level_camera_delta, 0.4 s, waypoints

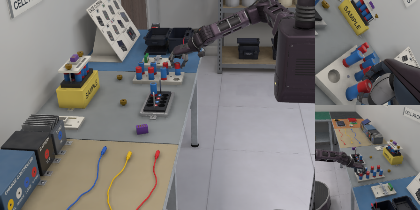R 49 724 1755, -17 95 27, -96 -22 15, 20, tips 13 22 104, 20 55 105, 5 55 105, -8 33 54, -18 33 49. Base. Camera 1562, -3 46 89, 100 5 0

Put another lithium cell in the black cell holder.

R498458497500500500484t502518494i499491498m500492497r500500497l501500498 B500500500
